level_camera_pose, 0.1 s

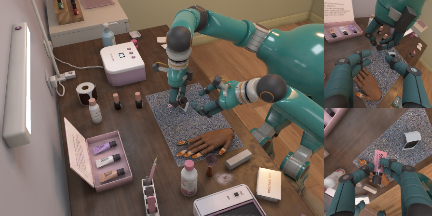R 14 646 754, -5 100 6, 33 -4 94, 14, tips 0 -16 144, 12 12 145, -12 18 146. L 86 603 703, -69 54 49, 37 -31 87, 32, tips 0 25 145, 12 -24 147, -12 -24 146. Camera 818, -4 67 74, 100 5 0
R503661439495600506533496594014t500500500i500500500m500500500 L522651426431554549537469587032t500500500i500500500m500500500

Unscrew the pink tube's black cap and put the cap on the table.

R503661439495600506532496595000t500508497m500489496 L522651426431554549537468587028t500497500i500503500m500503500
